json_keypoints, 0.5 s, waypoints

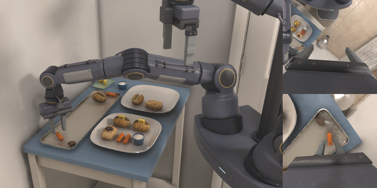R 654 -365 47, 0 0 -100, 97 23 0, 32. L 373 61 482, 0 0 -100, 0 100 0, 110. Base. Camera 727 761 766, -31 -83 -46, -94 34 1
{"right": {"points": [653.8, -364.8, 167.4, 628.2, -370.4, 47.4, 679.0, -358.6, 47.4]}, "left": {"points": [372.9, 61.2, 602.1, 372.7, 126.2, 482.1, 372.6, -3.8, 482.1]}, "base": [0.0, 0.0, 0.000]}

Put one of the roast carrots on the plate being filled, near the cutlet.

{"right": {"points": [654.1, -365.2, 137.8, 632.7, -369.6, 17.8, 674.6, -359.9, 17.7]}, "left": {"points": [372.7, 61.3, 602.1, 372.5, 126.3, 482.1, 372.5, -3.7, 482.1]}, "base": [0.1, -0.1, 0.000]}
